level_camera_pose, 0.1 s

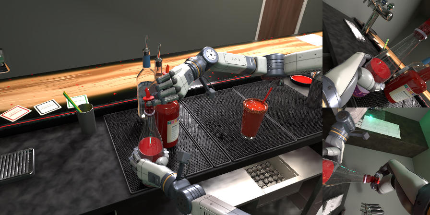R -28 368 575, -91 37 -18, 9 -25 -96, 7, tips 16 31 124, 16 61 126, 7 45 63, -10 43 56, -22 41 51. L -30 556 576, 1 23 97, 100 0 -1, 69, tips 15 -7 124, 21 -91 126, 4 -90 126, -12 -92 122, -28 -90 109. Camera 682, 0 56 83, 100 0 0
R493592394409537482509475404007t500500500i500500500m500500500r500500500l500500500 L492639394501523597600500499069t500500500i500500500m500500500r500500500l500500500

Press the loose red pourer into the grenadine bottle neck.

R493592394409537482509475404000t501507499i501492498r500501500l501499501 L492639394501523597600500499053t498483499i500502500m501510500r500505500l500501500
